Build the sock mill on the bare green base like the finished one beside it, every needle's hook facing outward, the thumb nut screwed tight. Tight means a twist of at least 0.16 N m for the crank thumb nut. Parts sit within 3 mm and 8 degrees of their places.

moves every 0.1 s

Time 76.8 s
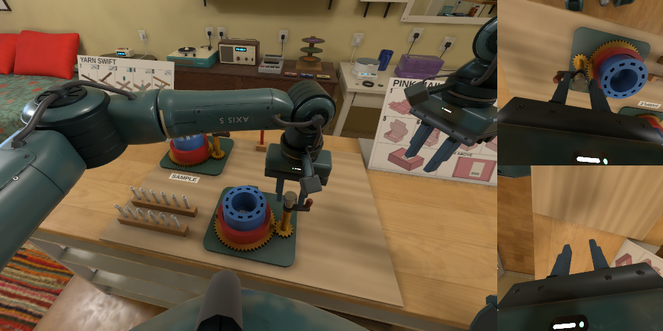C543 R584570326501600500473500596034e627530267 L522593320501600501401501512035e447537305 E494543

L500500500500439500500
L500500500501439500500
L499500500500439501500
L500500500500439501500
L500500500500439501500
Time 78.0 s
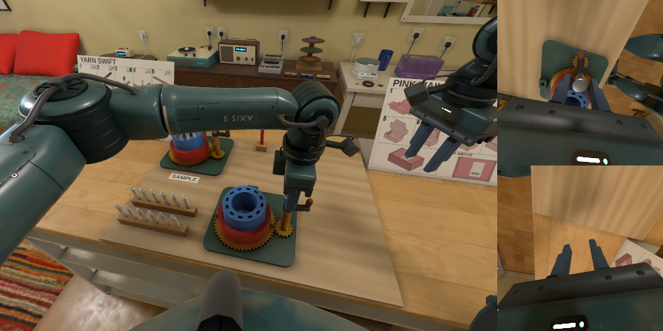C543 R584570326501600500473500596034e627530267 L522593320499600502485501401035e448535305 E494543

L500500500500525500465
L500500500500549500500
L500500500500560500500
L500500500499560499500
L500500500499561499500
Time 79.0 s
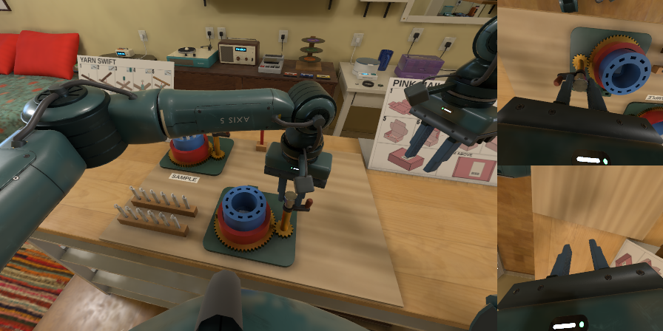C543 R584570326501600500473500596034e627530267 L522593320501600501411500545026e447537305 E494543

L500500500500560498500
L500500500499561498500
L500500500499561499500
L500500500499561499500
L500500500499560499500
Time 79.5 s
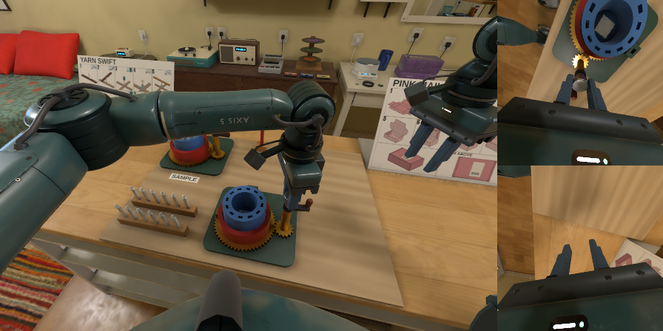C543 R584570326501600500473500596034e627530267 L522593320501600500499500600026e447538305 E494543

L500500500499561500500
L500500500499561500500
L500500500499561500500
L500500500499561500500
L500500500499561500500
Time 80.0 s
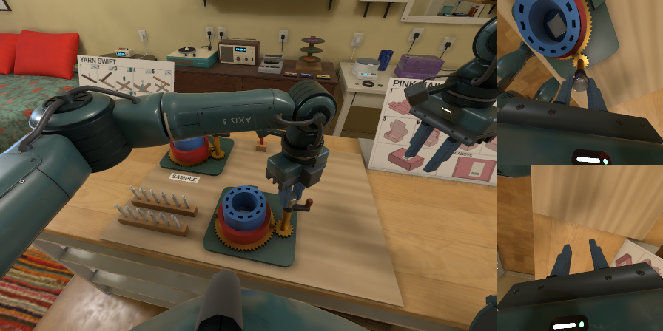C543 R584570326501600500473500596034e627530267 L522593320500600499589501546026e448539305 E494543

L500500500499561500500
L500500500500561500500
L500500500500561499500
L500500500500561499500
L500501500500561499500
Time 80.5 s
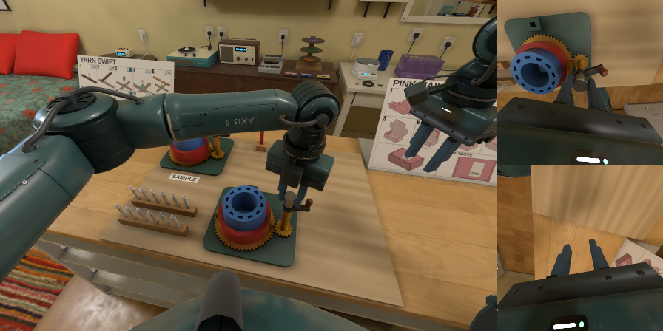C543 R584570326501600500473500596034e627530267 L522593320498600500581501441026e449539305 E494543

L500501500500557499500
L500500500500536499500
L500500500499514500500
hold
hold
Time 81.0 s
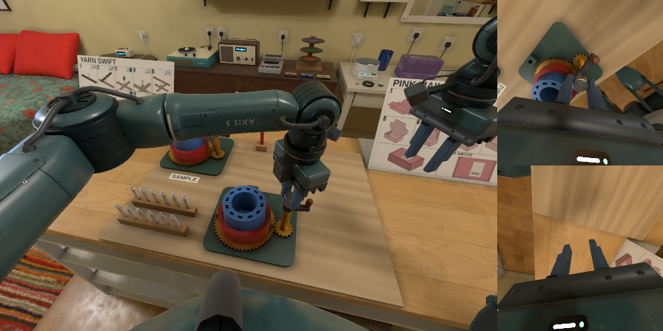C543 R584570326501600500473500596034e627530267 L522593320498600501539502408026e449539305 E494543

L500500500500475500510
L500500500500451500509
L500500500500440500500
L500500500500440500500
L500500500500439500500
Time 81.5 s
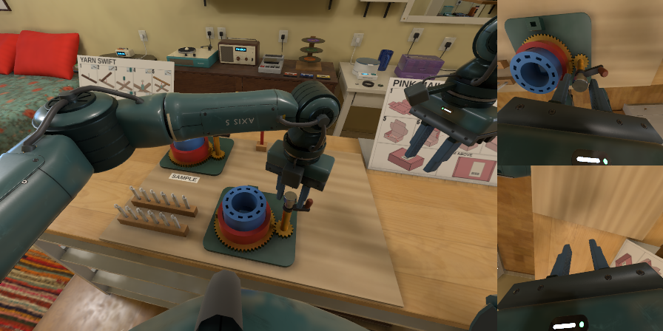C543 R584570326501600500473500596034e627530267 L522593320498600499592502462035e449539305 E494543

L500500500500439500500
L500500500500439500500
L500500500500439500500
L500500500500439500500
L501500500500439501500
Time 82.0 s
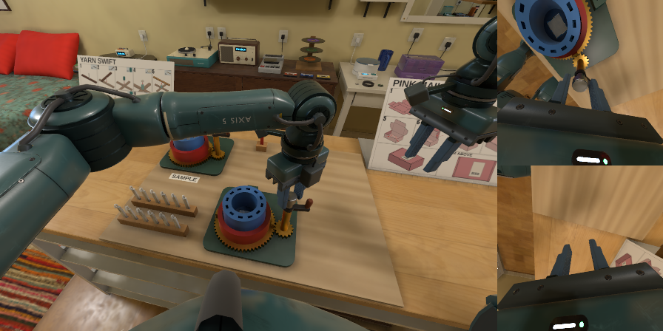C543 R584570326501600500473500596034e627530267 L522593320500600499576501565035e448539305 E494543

L500500500500439501500
L500501500500439500500e497502500
Re500500500 L500501500500440500500
L500500500500440500500e497500500
L500499500500439501500
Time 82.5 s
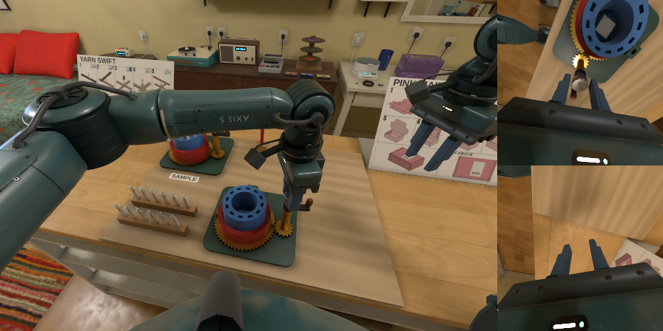C543 R584569326501600500473500596034e627530267 L522592320502600500476501597035e447538305 E494543

L500501500500439501500
L500500501500439500500
L500500500500440500500
L499499500500439501500
L500500500500439501500
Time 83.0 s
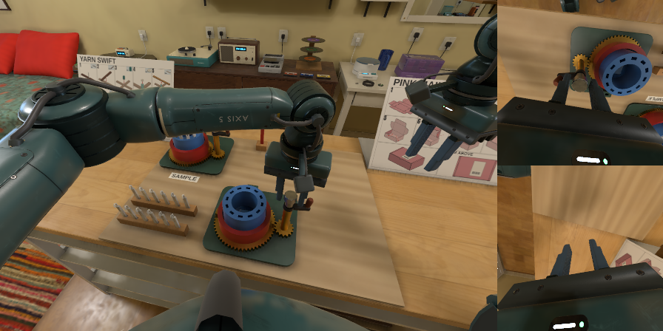C543 R584569326501600500473500596034e627530267 L522592320501600501403501523035e447536305 E494543

L500500500500439501500e502500500
L500500500500439500500
L500500500500439500500
L500500500500439501500
L500500500500440501500
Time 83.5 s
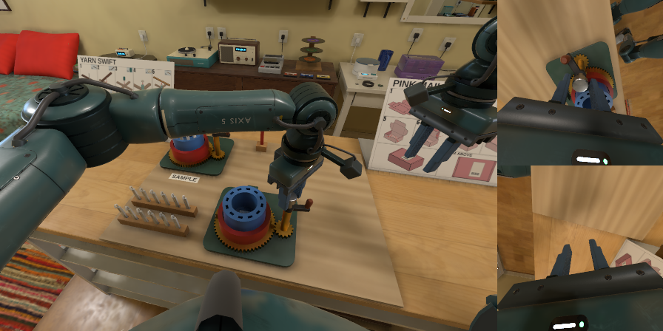C543 R584570326501600500473500596034e627530267 L522593320500600502436501423035e448536305 E494543

L500500500500444501500
L500500499500464500500
L500500499500486500500
hold
hold
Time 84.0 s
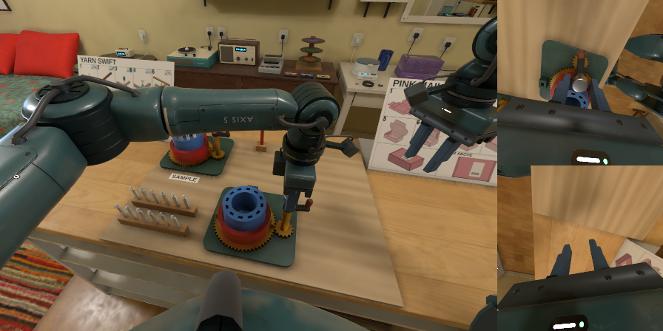C543 R584570326501600500473500596034e627530267 L522593320499600501485501401035e448536305 E494543

L500500500500525500465
L500500500500549499500
L500500500500560499500
L500500500500561500500
L500500500500561500500
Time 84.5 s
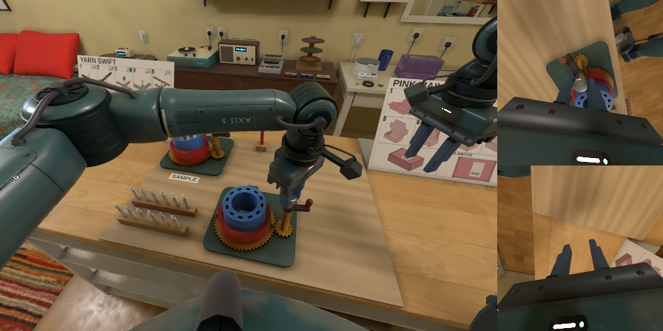C543 R584570326501600500473500596034e627530267 L522593320500600502420501440026e448536305 E494543

L500500500500561499500
L500500500500560499500
L500500500500561499500
L500500500500561499500
L500500500499561499500
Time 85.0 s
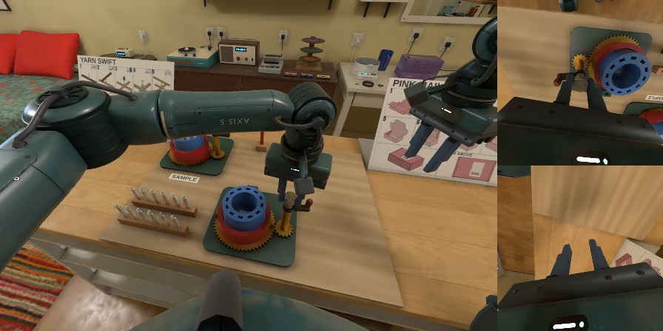C543 R584570326501600500473500596034e627530267 L522593320501600502410500544026e447538305 E494543

L500500500499561499500
L500500500499561498500
L500500500499561498500
L500500500499561499500
L500500500499560500500
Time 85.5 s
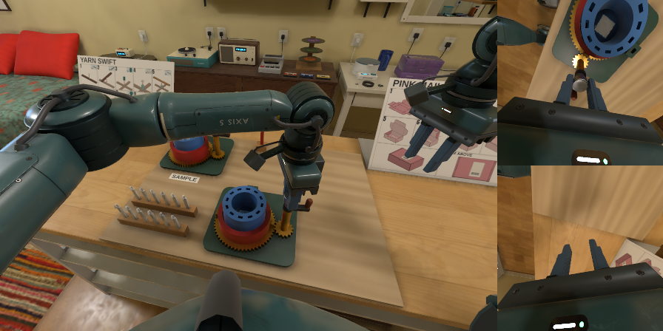C543 R584570326501600500473500596034e627530267 L522593320502600500500500600026e447539305 E494543

L500500500499561500500
L500500500499561500500
L500500500499561500500
L500500500499561500500
L500500500499561500500
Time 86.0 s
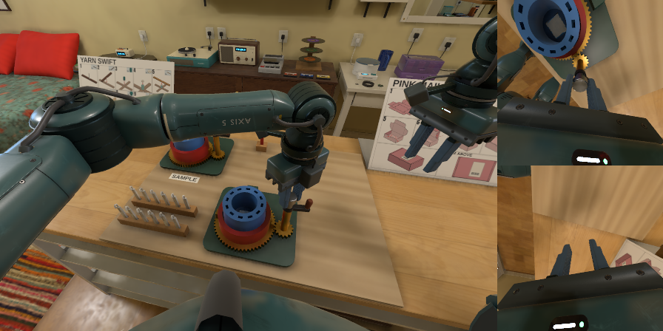C543 R584570326501600500473500596034e627530267 L522593320500600499589500546026e448539305 E494543

L500500500499560500500
L500500500499560500500
L500500500500561500500
L500501500500561500500
L500501500500561500500
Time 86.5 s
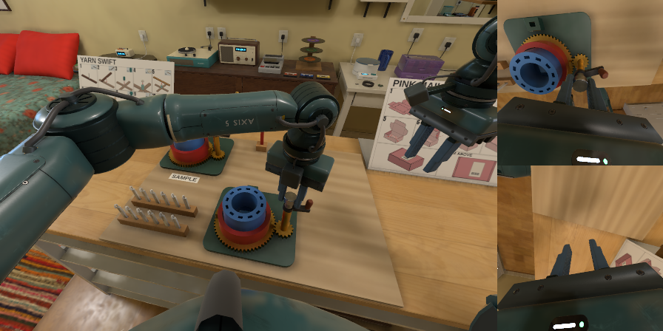C543 R584570326501600500473500596034e627530267 L522593320498600499581501442026e449539305 E494543

L500501500500557499500
L500500500500537499500
hold
hold
hold
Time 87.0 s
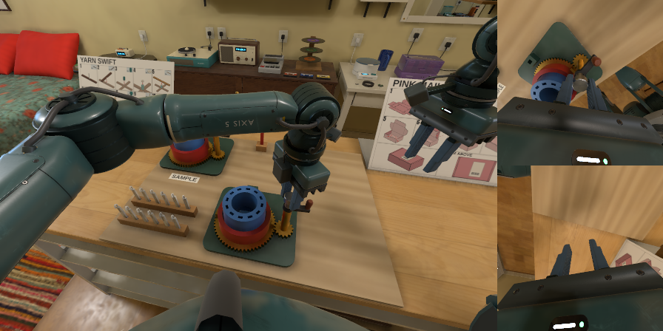C543 R584570326501600500473500596034e627530267 L522593320498600501539501408026e449539305 E494543

L500500500500476500510
L500500500500452500509
L500500500500440500500
L500500500500440500500
L500500500500440500500
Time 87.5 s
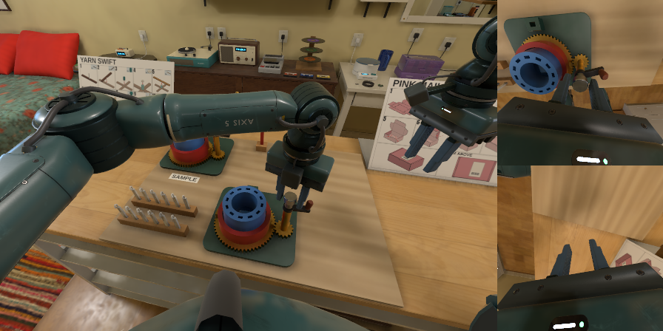C543 R584570326501600500473500596034e627530267 L522593320498600499592501461035e449539305 E494543

L500500500500440500500
L500500500499440501500
L501500500499439501500
L501500500500440500500
L500500500501440500500
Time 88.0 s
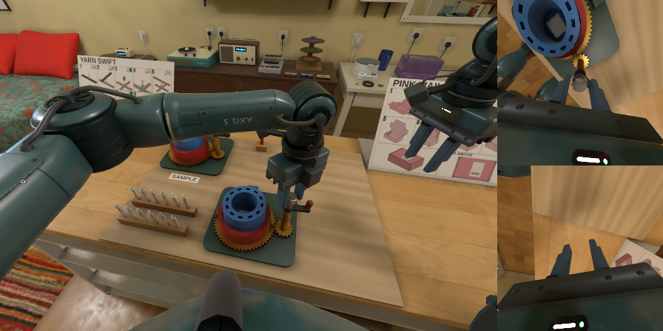C543 R584570326501600500473500596034e627530267 L522593320500600498577501564035e448539305 E494543

L499500500500440501500e496502500
L500500500500439501500
L500501500500439501500
L500500501500440500500
L500500500500440500500
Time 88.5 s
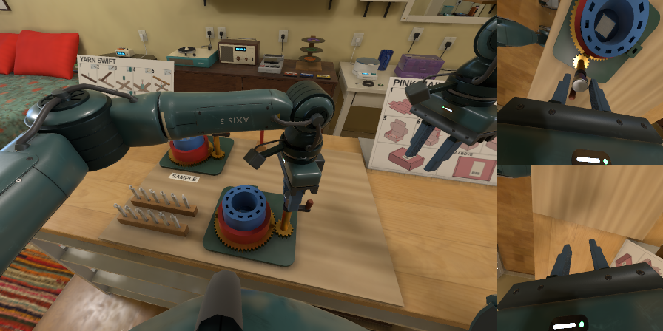C543 R584570326501600500473500596034e627530267 L522593320502600499479501598035e447538305 E494543

L500500500500440501500
L500500500500440501500
L500500500500440501500
L500500500500439501500
L500500500500440500500e500500500
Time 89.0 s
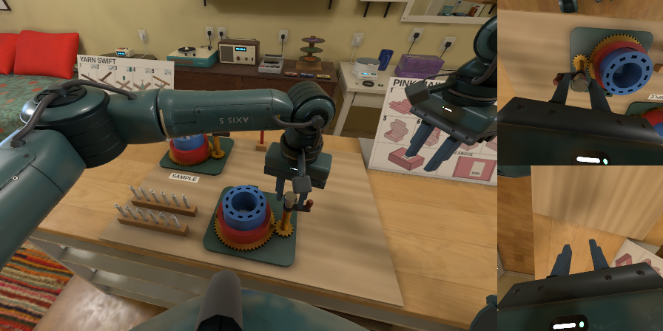C543 R584570326501600500473500596034e627530267 L522593320501600501404501526035e447537305 E494543

L500500500500440500500
L499500500500439501500
L500500500500440501500
L500500500500444501500
L500500500500464500500
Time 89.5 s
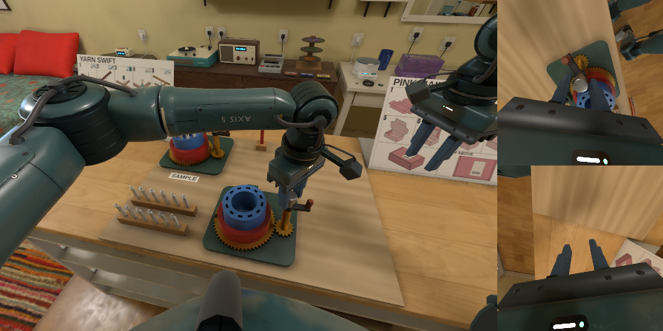C543 R584569326501600500473500596034e627530267 L522592320500600502431501428035e448536305 E494543

L500500500500486500500
hold
hold
L500500500500524500465
L500500500500548500500
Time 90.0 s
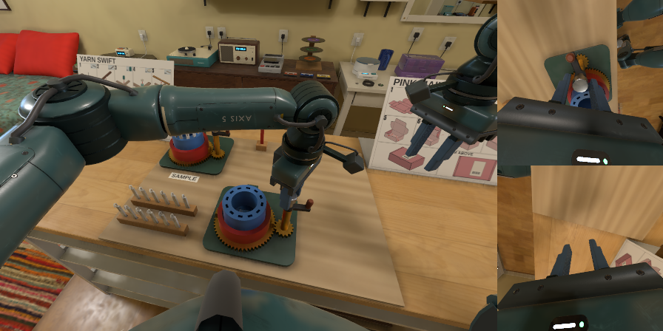C543 R584569326501600500473500596034e627530267 L522592320500600502438501422035e448536305 E494543

L500500500500559500500
L500500500500560499500
L500500500500560499500
L500500500500560499500
L500500500500561499500
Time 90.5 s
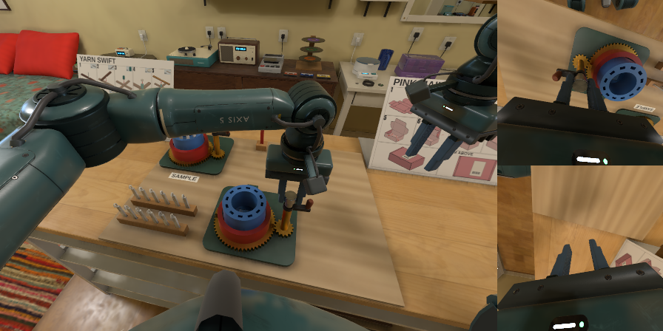C543 R584569326501600500473500596034e627530267 L522592320501600501404501527026e447537305 E494543

L500500500500560499500
L500500500499560499500
L500500500499561499500
L500500500499561499500
L500500500499560499500
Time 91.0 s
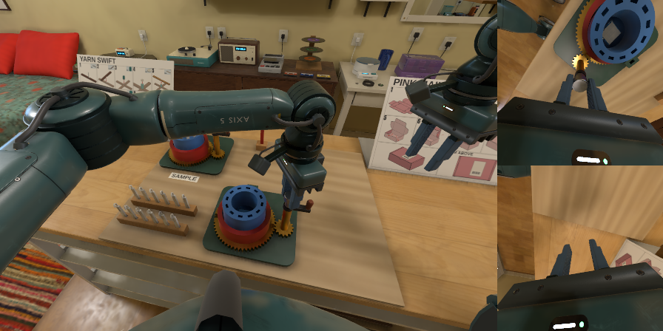C543 R584569326501600500473500596034e627530267 L522592320501600500481500598026e447538305 E494543

L500500500499560499500
L500500500499560499500
L500500500499560499500
L500500500499560500500
L500500500499560500500
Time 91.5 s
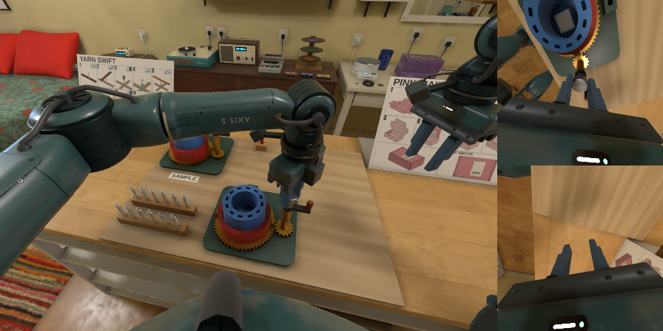C543 R584569326501600500473500596034e627530267 L522593320500600499578501563026e448539305 E494543

L500500500499560500500
L500500500500560500500
L500500500500560500500
L500500500500561500500
L500500500500561499500
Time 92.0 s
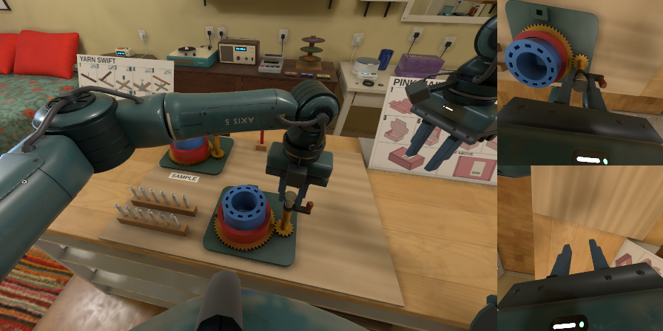C543 R584569326501600500473500596034e627530267 L522593320498600499592501460026e449539305 E494543

L500500500500560499500
L500500500500556499500
L500500500499536499500
L500500500499515500500
hold
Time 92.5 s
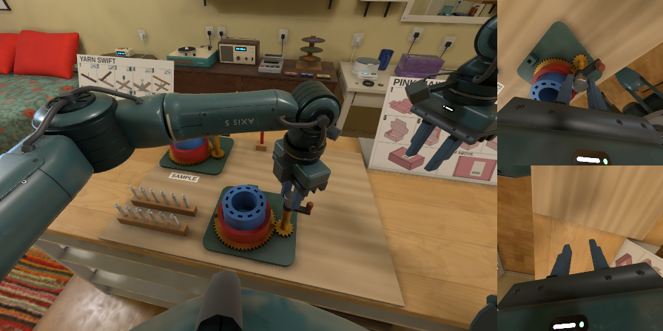C543 R584569326501600500473500596034e627530267 L522593320498600501540501408026e449539305 E494543

hold
hold
hold
hold
hold
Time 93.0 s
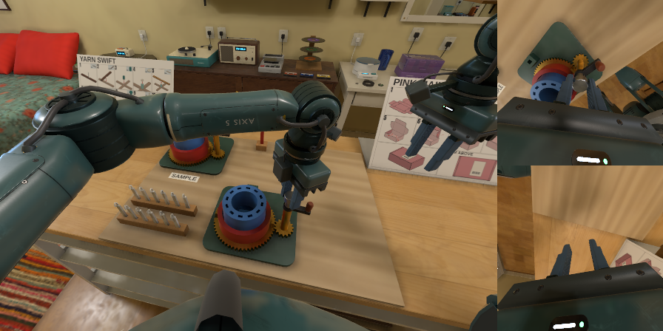C543 R584569326501600500473500596034e627530267 L522593320498600501539501408026e449539305 E494543

hold
R500500500500501500500 L500500500500500500512
R500499500499506500500
R500497500497513500500
R500496499496522499500
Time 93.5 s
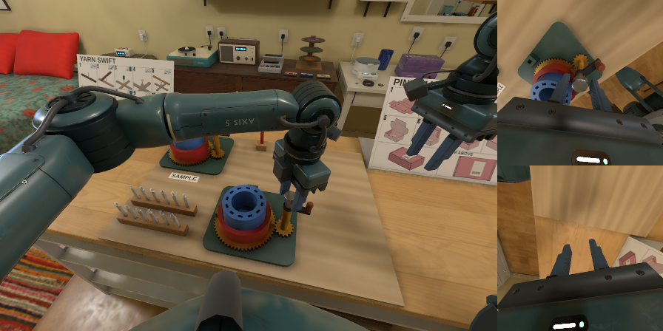C543 R584569326500600498482502598034e627530268 L522593320498600501539502408038e449539305 E494543

R500495498494528499500e497491505 L500499500
R499494498493534500500e496492507 L500491500
R499494498493537500500e497495505 L500481500500499500500
R499496498493538501500 L498464501500490500500
R498494499493538502500 L493452501500480500500
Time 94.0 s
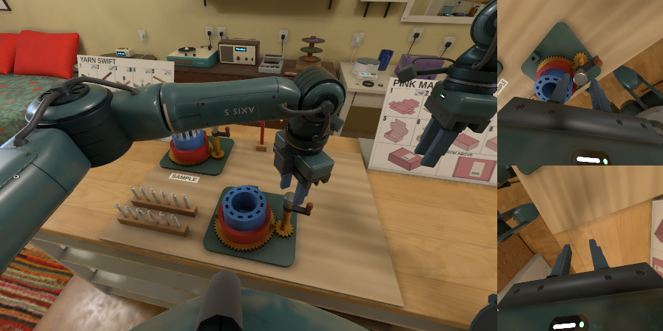C543 R583567325495599487541514590034e625527270 L521585320498600500544501410038e449535305 E494543

R497494499494538504500 L480455504500470500500
R497496500494538504500 L468469507500463500500
R497499501495538505500 L460486510500459500500
R497502501496538506500 L459501509500459500500
R497504501497538506500 L460511508499459500500
